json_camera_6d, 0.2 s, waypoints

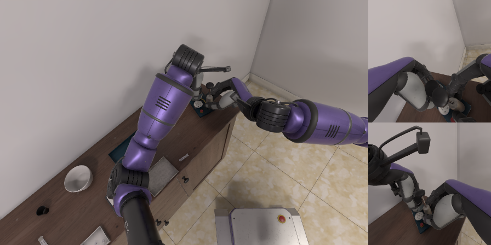R 128 -109 835, -63 16 76, 33 -83 45, 22, tips 26 56 217, 41 103 219, 11 105 219, -18 75 98, -39 73 89. L 53 -176 891, 10 51 85, 10 85 -52, 69, tips 26 -34 218, 42 -129 219, 11 -130 219, -17 -70 108, -37 -70 97. Camera 747, -11 -51 -85
{"right": {"position": [0.128, -0.109, 0.835], "rotation": [-0.705, -0.536, -0.464, 0.333, -0.828, 0.451], "gripper": 0.022, "thumb": [0.026, 0.056, 0.217], "index": [0.041, 0.103, 0.219], "middle": [0.011, 0.105, 0.219], "ring": [-0.018, 0.075, 0.098], "little": [-0.039, 0.073, 0.089]}, "left": {"position": [0.053, -0.176, 0.891], "rotation": [0.990, -0.136, -0.034, 0.099, 0.847, -0.522], "gripper": 0.069, "thumb": [0.026, -0.034, 0.218], "index": [0.042, -0.129, 0.219], "middle": [0.011, -0.130, 0.219], "ring": [-0.017, -0.070, 0.108], "little": [-0.037, -0.070, 0.097]}}

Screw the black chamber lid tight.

{"right": {"position": [0.128, -0.109, 0.835], "rotation": [-0.705, -0.537, -0.464, 0.333, -0.828, 0.451], "gripper": 0.008, "thumb": [0.026, 0.067, 0.214], "index": [0.041, 0.099, 0.218], "middle": [0.010, 0.100, 0.216], "ring": [-0.018, 0.076, 0.098], "little": [-0.038, 0.072, 0.089]}, "left": {"position": [0.052, -0.177, 0.892], "rotation": [0.962, 0.165, -0.218, -0.252, 0.845, -0.471], "gripper": 0.054, "thumb": [0.028, -0.057, 0.214], "index": [0.041, -0.118, 0.218], "middle": [0.011, -0.118, 0.216], "ring": [-0.017, -0.071, 0.103], "little": [-0.037, -0.071, 0.093]}}
